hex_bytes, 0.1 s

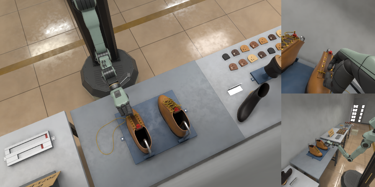R -70 1121 351, 39 74 -55, 15 -64 -75, 0, tips 22 42 129, 24 71 131, 8 52 90, -14 48 80. Camera 1236, -2 92 39, 100 2 0

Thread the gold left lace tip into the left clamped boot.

8377F58037B774B7E7FEB800800800800800800800800800800800800
